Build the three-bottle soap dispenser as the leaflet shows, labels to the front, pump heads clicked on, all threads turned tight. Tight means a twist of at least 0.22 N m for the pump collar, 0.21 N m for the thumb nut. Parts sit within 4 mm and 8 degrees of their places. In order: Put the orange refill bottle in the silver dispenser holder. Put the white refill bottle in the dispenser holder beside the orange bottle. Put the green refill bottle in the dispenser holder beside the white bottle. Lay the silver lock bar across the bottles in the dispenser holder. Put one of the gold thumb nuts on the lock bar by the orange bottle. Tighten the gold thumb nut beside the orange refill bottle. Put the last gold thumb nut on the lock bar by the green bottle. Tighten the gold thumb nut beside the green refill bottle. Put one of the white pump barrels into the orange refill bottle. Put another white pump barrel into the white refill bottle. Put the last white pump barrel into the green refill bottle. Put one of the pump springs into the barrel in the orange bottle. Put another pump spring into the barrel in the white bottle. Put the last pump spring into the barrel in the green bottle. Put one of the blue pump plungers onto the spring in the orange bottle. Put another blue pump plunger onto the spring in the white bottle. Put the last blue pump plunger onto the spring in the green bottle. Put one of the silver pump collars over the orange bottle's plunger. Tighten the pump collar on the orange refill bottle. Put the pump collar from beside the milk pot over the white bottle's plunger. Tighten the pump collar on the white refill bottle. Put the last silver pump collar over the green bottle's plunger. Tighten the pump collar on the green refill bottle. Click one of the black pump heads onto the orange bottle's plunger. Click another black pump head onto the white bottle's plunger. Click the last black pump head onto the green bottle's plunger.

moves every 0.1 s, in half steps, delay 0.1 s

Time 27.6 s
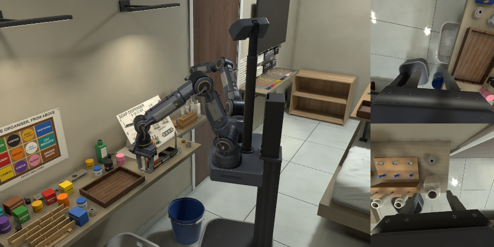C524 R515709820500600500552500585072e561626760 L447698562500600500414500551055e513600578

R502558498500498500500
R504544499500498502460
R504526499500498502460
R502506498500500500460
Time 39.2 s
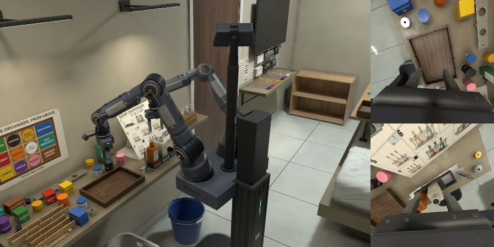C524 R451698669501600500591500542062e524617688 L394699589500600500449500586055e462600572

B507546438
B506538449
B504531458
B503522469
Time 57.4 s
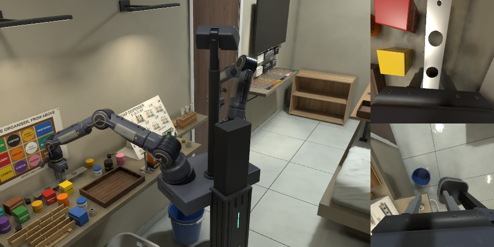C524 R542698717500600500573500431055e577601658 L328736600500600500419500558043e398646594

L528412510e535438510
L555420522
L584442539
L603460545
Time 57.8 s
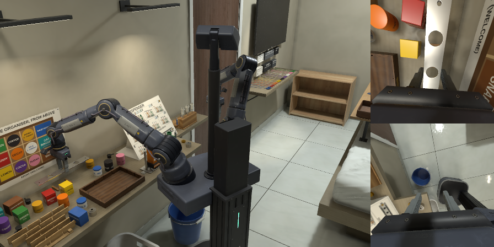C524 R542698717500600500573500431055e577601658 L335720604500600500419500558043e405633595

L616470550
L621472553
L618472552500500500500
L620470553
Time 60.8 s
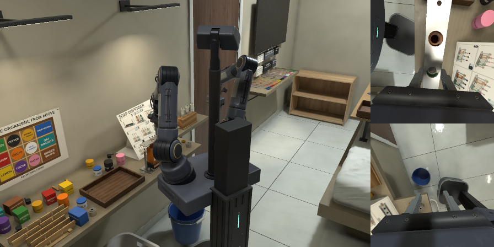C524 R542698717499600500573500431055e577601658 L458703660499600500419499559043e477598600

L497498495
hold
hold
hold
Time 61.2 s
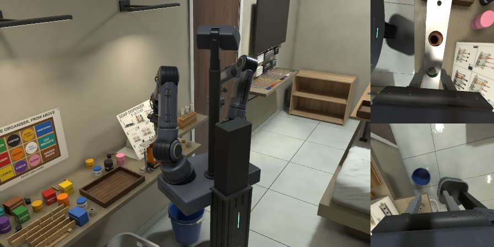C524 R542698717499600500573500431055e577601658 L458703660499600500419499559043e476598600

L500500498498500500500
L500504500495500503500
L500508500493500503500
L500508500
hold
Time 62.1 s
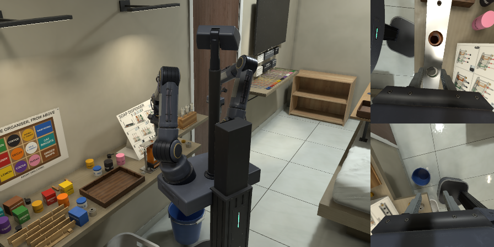C524 R542698717499600500573500431055e577601658 L458706660498600497419501559043e478599603

hold
L499502496502500500500
L498502498
L498502498505500497500
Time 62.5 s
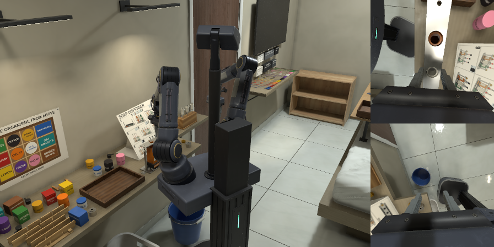C524 R542698717499600500573500431055e577601658 L458706660498600497419500559043e478599603

L498504500505500495500
L498506498505500497500
L500508498
L501510496
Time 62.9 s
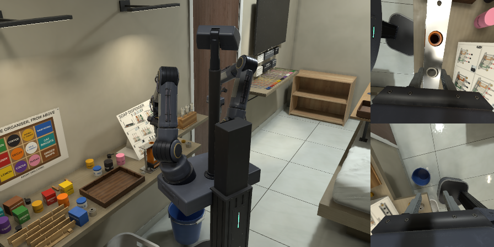C524 R542698717499600500573500431055e577601658 L457708661500600500419500559043e476599603

L498510498
L498510498
L500510498
L500512498
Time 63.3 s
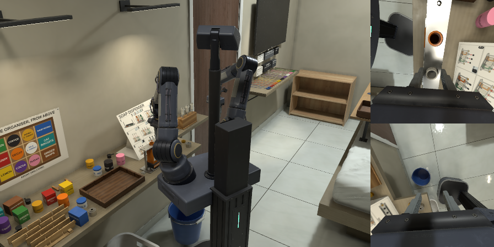C524 R542698717499600500573500431055e577601658 L458710661500600500419500558043e476600605

L499510496
hold
L498500498
hold
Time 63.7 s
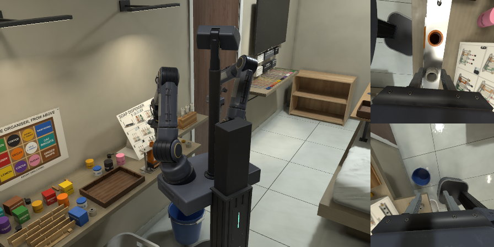C524 R542698717499600500573500431055e577601658 L458712660500600500419500559043e476600606

hold
R515498507500506500500 L500500498500500500513
R533498519500510500500 L500496498
R560498536500518500500 L500480498
R574498547502522500500 L500458498
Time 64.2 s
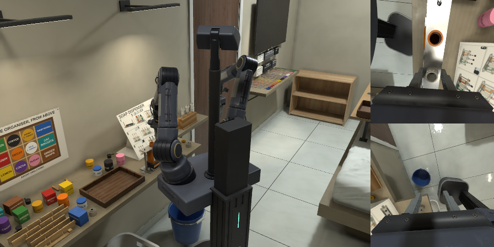C524 R545698719499600499570500429055e578602659 L458712660500600500419500559043e476600606

R569498542502522498500 L503432503500504500491
R549498527500514498500e511510515 L510420512500508500500
R524498513500508500500 L526434542500524500500
L545464575500542500500
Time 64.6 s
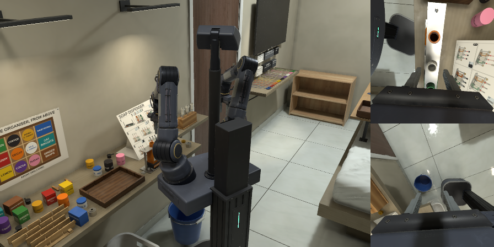C524 R558698728500600500560500420055e579603661 L459700662500600500421500561056e476597599

L561488603500556500500
R500498498 L569500615500560498500
L571504616500560498500
L571506616500562498500
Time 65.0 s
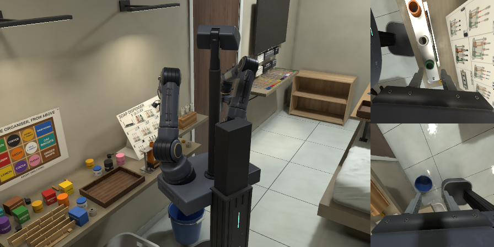C524 R560698729499600500559500419055e580604662 L470695681500600499446500584044e479603611

L569506615502562498500
L566508611502560498500
L557524594502552500500
L543546573502540500500
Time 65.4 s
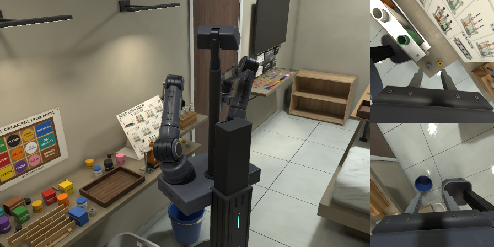C524 R560698729499600500559500419055e580604661 L484697705500600499486501599044e482618629

L524572540502522498500
L509588514502508498500
L500596498
L499592496
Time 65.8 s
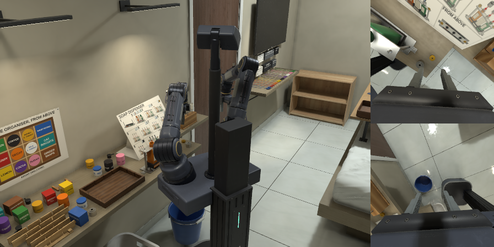C524 R560698729499600500559500419055e580604661 L490710716500600499506501600044e484632640

L499580496500500500500
L498556498
L498528498
L498508498
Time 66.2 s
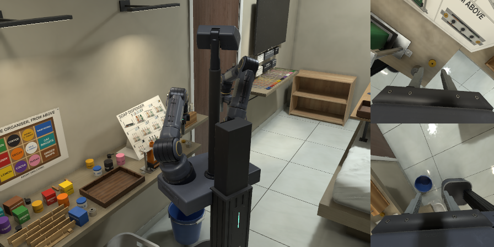C524 R560698729499600500559500419055e580604661 L490727716500600499506501600044e485638643

L500498498
hold
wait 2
L498514498
L498534498
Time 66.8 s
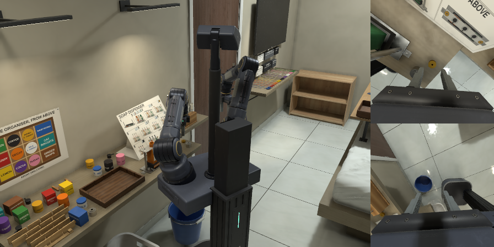C524 R560698729499600500559500419055e580604661 L490728716500600500506500600044e485638643

L501552496
L501558496
L501554496
L498544498502500500460
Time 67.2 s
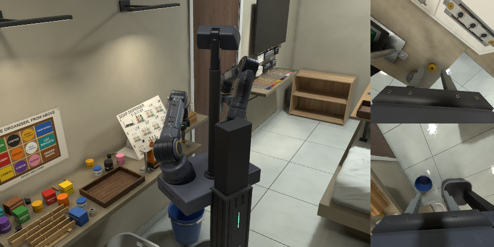C524 R560698729499600500559500419055e580604661 L490737716500600499506501600044e485643646

L500522498502500500460
L498506498502500500460
L500498498
L500498498500500500460
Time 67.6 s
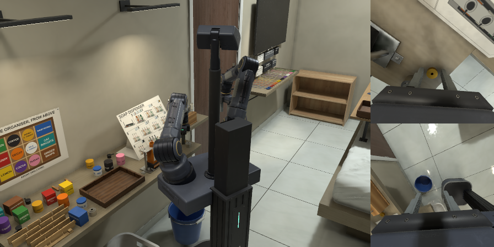C524 R560698729499600500559500419055e580604661 L490743716500600500506500600043e486646647

L500498498500500500472
L499496496
L499480496
L498458498
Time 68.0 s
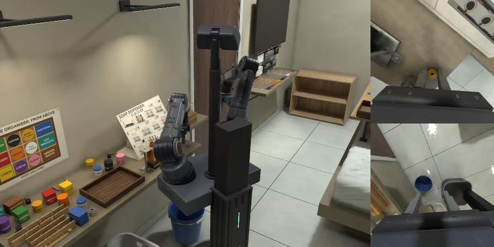C524 R560698729499600500559500419055e580604661 L490743716500600500506500600025e486646647

L500432498
L501414496
L500402498
L498404498
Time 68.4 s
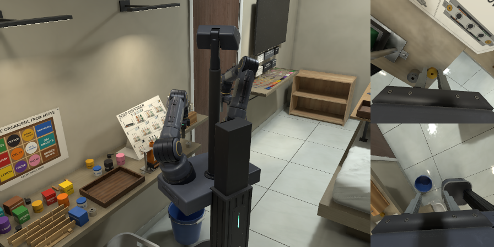C524 R560698729499600500559500419055e580604661 L490731716500600501506499600025e485639644

L498404498
L499402496
L499404496
L494404490500496500500
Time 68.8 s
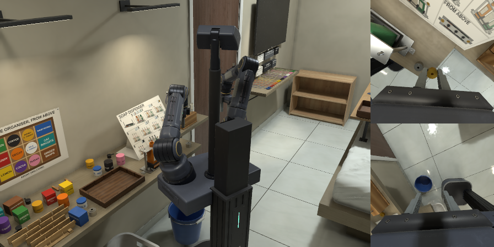C524 R560698729499600500559500419055e580604661 L490712715500600500506500600025e485632640

L479424467500486500500
L462444439500472500500
L446470410500460500500
L433488393500450500500
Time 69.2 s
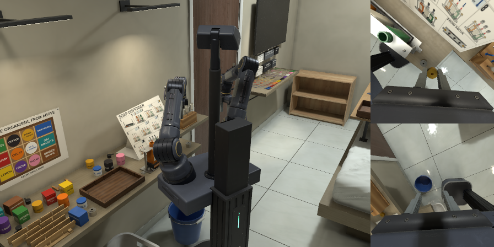C524 R560698729499600500559500419055e580604661 L486696710500600501496499600025e483621632

L429498386498446500500e485430419
L429498386498446500500e486440421
L429498386498446500500
L429498386500446500500
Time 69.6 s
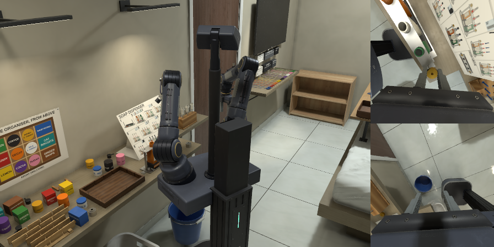C524 R560698729499600500559500419055e580604662 L472695688500600501460500592025e479606615

L429498384500446500500
L427498384498446502500
L427498384498444502500
L427498386498444500500
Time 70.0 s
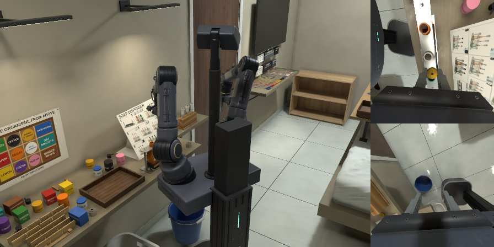C524 R560698729499600500559500419055e580604662 L458695665500600501429500570025e474597598

L427498386500446500500
L428502388500448502500
L441520405500456502500
L454538429498466502500
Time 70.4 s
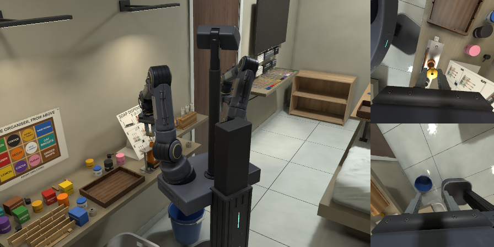C524 R560698729499600500559500419055e580604662 L443695642500600501407500537025e467592581

L472546459498480502500
L487544483
L499526496
L500508498
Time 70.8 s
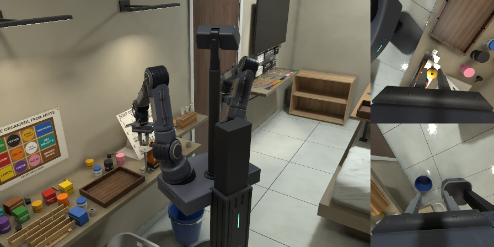C524 R560698729499600500559500419055e580604662 L437704632500600500402500522025e465593581

hold
hold
L498500498
L498504498
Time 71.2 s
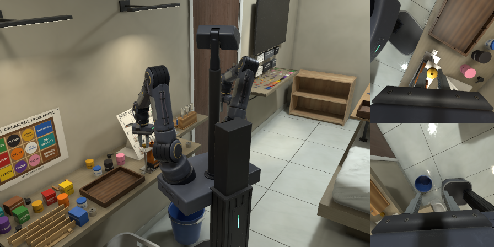C524 R560698729499600500559500419055e580604662 L437705632500600500402500522025e465593582

L498506498
L500508498
L500510498
L500512498
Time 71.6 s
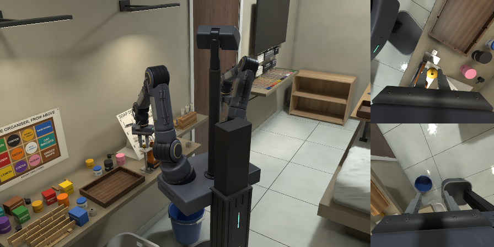C524 R560698729499600500559500419055e580604662 L437706632500600500402500522025e465593583

L498512498
L498510498
L500506498
hold
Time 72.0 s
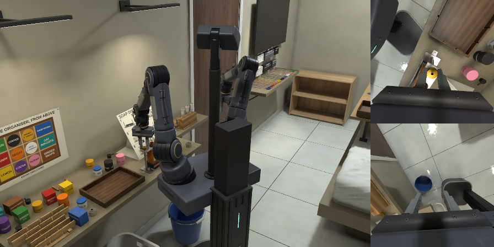C524 R560698729499600500559500419055e580604662 L437709632500600500402500522025e465594586

hold
L498502500502544498500
L498502498502588498500
L498502498502612500500
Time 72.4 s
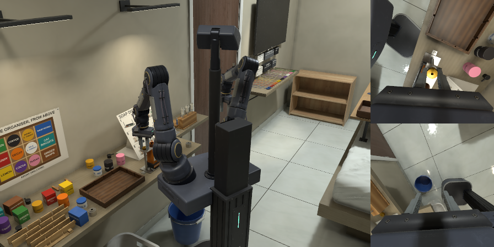C524 R560698729499600500559500419055e580604662 L437709632500600500408500539025e464594585

L498502498500614500500
L498502498500614500500
L498502498500614500500
L498502498500612498500
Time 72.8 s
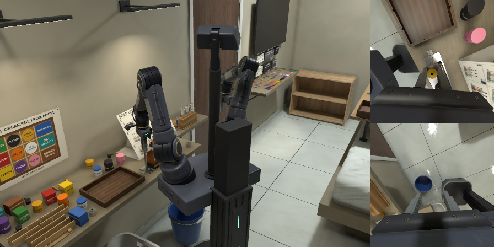C524 R560698729499600500559500419055e580604662 L437709632500600500465500594025e457594581

L498502498500612498500
L498502498500614500500
L498502498500614500500
L498502498500616500500
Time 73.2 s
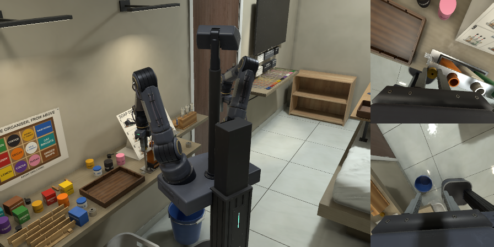C524 R560698729499600500559500419055e580604662 L437709632500600500541500591025e452595579

L498502498500614500500
L498502498500616500500
L498502498500616500500
L498502498500614500500
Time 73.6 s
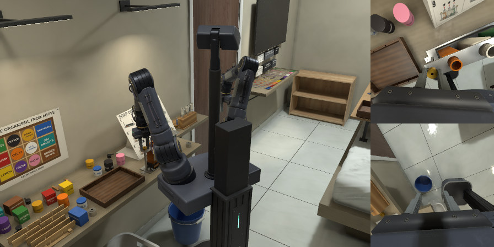C524 R560698729499600500559500419055e580604662 L437709632500600500594500534025e448596577

L498502498500612500500
L498502498500614500500
L498502498500614500500
L498502498500616500500
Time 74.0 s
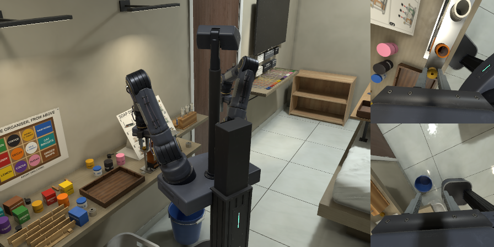C524 R560698729499600500559500419055e580604662 L437709632500600500590500457025e445596576

L498502498500614500500
L498502498500616500500
L498502498500616500500e494504499
L498502498500612500500
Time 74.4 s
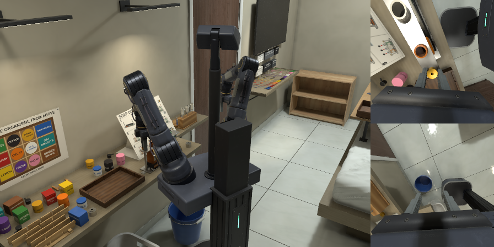C524 R560698729499600500559500419055e580604662 L437709632500600500532500405025e443597575

L498502498500614500500
L498502498500612498500
L498502498500608500500
L498502498500572500500
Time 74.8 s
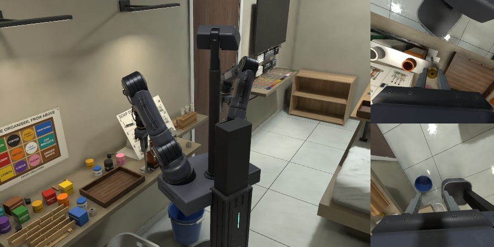C524 R560698729499600500559500419055e580604662 L437709632500600500455500410025e441598574

hold
L498500500500506500500
hold
hold
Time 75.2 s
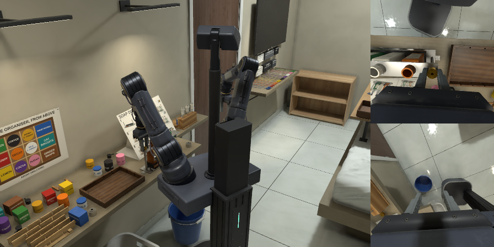C524 R560698729499600500559500419055e580604662 L437709632500600500437500422025e440598574

L500498498
hold
hold
hold
L500500498500500500512
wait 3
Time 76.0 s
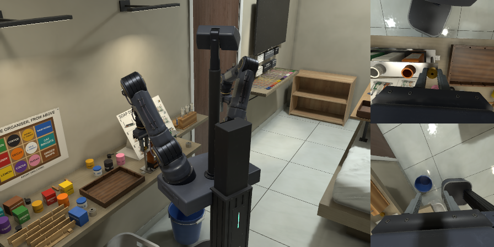C524 R560698729499600500559500419055e580604662 L437709632500600500437500422025e440598573

hold
hold
L498498498500498500500
L498500498500464500500
L498500498500422500500
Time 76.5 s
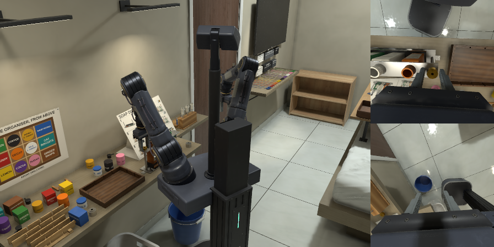C524 R560698729499600500559500419055e580604662 L437709632500600500437500422037e440598574

L500500498500396500500
L500500498500392500500
L500500498500388500500
L500500498500388500500
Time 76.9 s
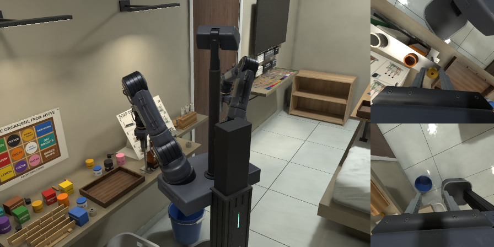C524 R560698729499600500559500419055e580604662 L437709632500600500496500400037e442598574

L500498498500388500500
L500498498500388500500
L498500498500390500500
L498500498500388500500
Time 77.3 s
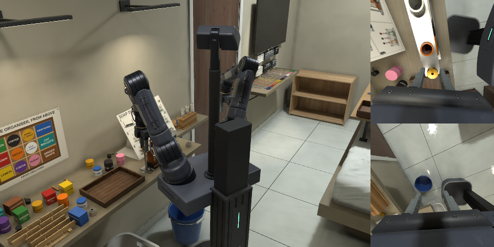C524 R560698729499600500559500419055e580604662 L437709632500600500568500426037e444597575

L501500496500388500500
L500498498500388500500
L500498498500388500500
L500498498500390500500
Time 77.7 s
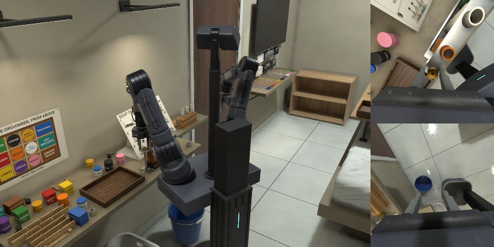C524 R560698729499600500559500419055e580604662 L437710632500600500600500497037e446596576

L500500498500390500500e520496512
L500500498500388500500
L500500498500390500500
L501500496500390500500
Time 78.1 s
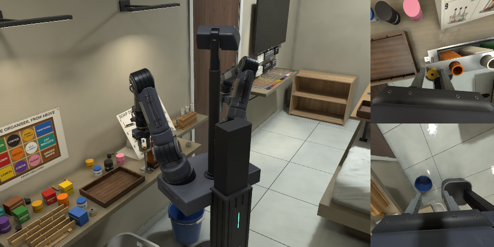C524 R560698729499600500559500419055e580604662 L437709632500600500573500568037e450596578

L499498496500390500500
L500498498500390500500
L500498498500390500500
L500500498500388500500
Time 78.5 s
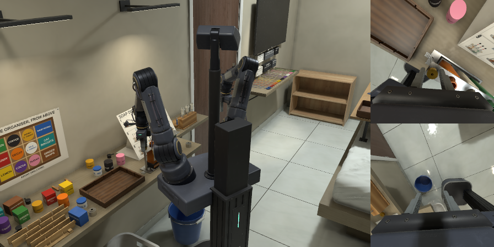C524 R560698729499600500559500419055e580604662 L437709632500600500504500600037e453595579

L500500498500388500500
L500500498500392500500
L498498498500424500500
L498498498500468500500
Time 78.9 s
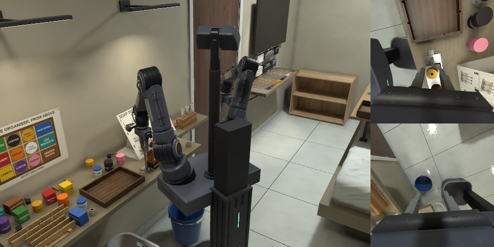C524 R560698729499600500559500419055e580604662 L437710632500600500432500573037e458594582

hold
L500500498502500500463
hold
hold
